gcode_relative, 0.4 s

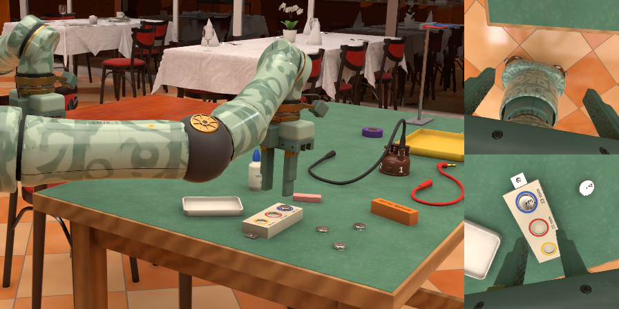R 667 -319 74, -2 0 -100, 0 -100 0, 36. L 410 28 99, 0 0 -100, 1 -100 0, 110. Camera -214 -1029 426, 71 66 -25, 69 -73 3

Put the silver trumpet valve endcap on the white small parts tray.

T1 G91 G1 X32.6 Y8.8 Z-9.4 A0.5 B-0.5 C0.0 S36.0
T2 G91 G1 X0.0 Y0.1 Z0.0
